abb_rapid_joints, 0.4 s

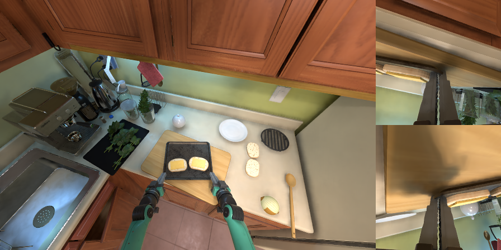R joints -4 18 49 28 -14 -11, 525 -136 955, 80 17 -57, 0 96 29, 2. L joints -4 18 50 24 -15 -8, 523 135 955, 80 -16 -58, 0 96 -27, 2. Torso joints 577. Base. Head 0 52. Camera 275 0 1727, 61 0 -79, 0 -100 0
T_ROB_R: MoveAbsJ [-4.0,18.4,48.6,28.1,-13.6,-11.4], vmax, fine, tool0;
T_ROB_R: g_MoveTo 2.2;
T_ROB_L: MoveAbsJ [-4.4,18.0,49.9,23.7,-14.7,-7.7], vmax, fine, tool0;
T_ROB_L: g_MoveTo 2.3;
Set_torso [577.4];
Set_base [0.0,0.0,0.0];
Set_head [0.0,52.1];

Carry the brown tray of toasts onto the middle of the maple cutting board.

T_ROB_R: MoveAbsJ [-3.9,19.0,48.4,26.4,-15.0,-10.4], vmax, fine, tool0;
T_ROB_R: g_MoveTo 21.3;
T_ROB_L: MoveAbsJ [-4.2,18.5,49.2,23.9,-15.1,-7.9], vmax, fine, tool0;
T_ROB_L: g_MoveTo 20.3;
Set_base [-0.3,-0.1,0.0];
